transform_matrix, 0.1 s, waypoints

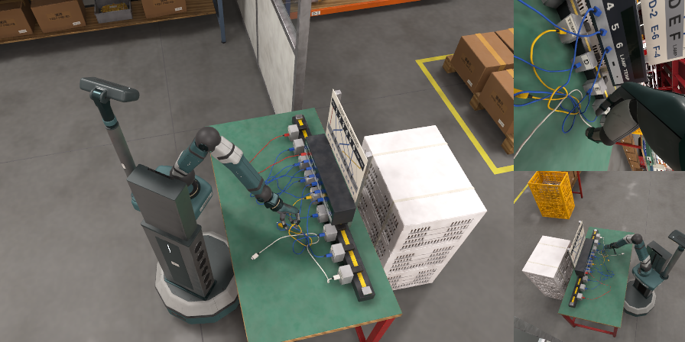R 123 -519 142, -37 -30 -88, 65 -76 -1, 17, tips 15 24 124, 15 69 126, 6 43 74. Base. Camera -822 -848 1874, 53 28 -80, 44 -90 -2
matrix: 0.667 0.650 -0.365 0.123 0.579 -0.760 -0.295 -0.519 -0.469 -0.015 -0.883 0.142; gripper: 0.017; thumb: 0.015 0.024 0.124; index: 0.015 0.069 0.126; middle: 0.006 0.043 0.074
base: 0.000 0.000 0.000

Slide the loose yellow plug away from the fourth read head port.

matrix: 0.640 0.670 -0.376 0.126 0.601 -0.742 -0.298 -0.514 -0.478 -0.036 -0.878 0.143; index: 0.015 0.070 0.125
base: 0.000 0.000 0.001
